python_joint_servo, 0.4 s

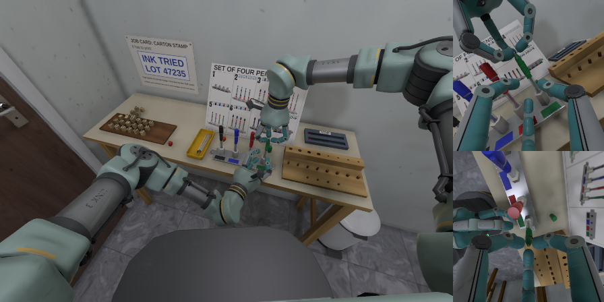R joints 106 29 -118 89 -99 84 -84, 549 -178 143, 0 0 -100, 39 -92 0, 14, tips 0 -15 132, 13 8 132, -13 7 132. L joints 69 3 -126 99 -10 -94 -121, 515 -148 84, 82 -57 0, -57 -82 0, 36, tips 0 26 147, 22 -13 147, -22 -13 146. Torso joints 362. Base. Camera 105 -5 594, 66 -3 -75, -5 -100 0
right.servo_j([1.857, 0.511, -2.065, 1.552, -1.729, 1.466, -1.465])
right.gripper.move(0.014)
right.move_thumb(0.000, -0.015, 0.132)
right.move_index(0.013, 0.008, 0.132)
right.move_middle(-0.013, 0.007, 0.132)
left.servo_j([1.209, 0.056, -2.205, 1.727, -0.170, -1.639, -2.103])
left.gripper.move(0.036)
left.move_thumb(0.000, 0.026, 0.147)
left.move_index(0.022, -0.013, 0.147)
left.move_middle(-0.022, -0.013, 0.146)
torso.move(0.362)
base.move(0.000, 0.000, 0.000)

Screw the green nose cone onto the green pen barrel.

right.servo_j([1.849, 0.504, -2.091, 1.553, -1.714, 1.424, -2.190])
left.move_index(0.023, -0.013, 0.147)
